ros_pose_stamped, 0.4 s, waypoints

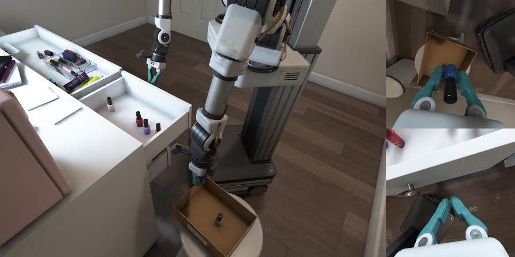R 411 -82 682, 30 30 -91, 71 -71 0, 0. L 272 422 650, 0 -1 -100, -71 -71 1, 26. Camera 376 801 1252, -13 -70 -71, -99 14 4
right_pose: {position: {x: 0.4108, y: -0.0824, z: 0.6823}, orientation: {x: -0.902, y: -0.374, z: -0.200, w: 0.083}}
right_gripper: {position: 0.0000}
left_pose: {position: {x: 0.2719, y: 0.4218, z: 0.6500}, orientation: {x: 0.924, y: -0.383, z: 0.002, w: 0.004}}
left_gripper: {position: 0.0256}

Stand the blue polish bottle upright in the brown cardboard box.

right_pose: {position: {x: 0.4110, y: -0.0823, z: 0.6821}, orientation: {x: -0.902, y: -0.373, z: -0.200, w: 0.084}}
left_pose: {position: {x: 0.2508, y: 0.4513, z: 0.5326}, orientation: {x: 0.924, y: -0.382, z: 0.001, w: 0.000}}
left_gripper: {position: 0.0000}
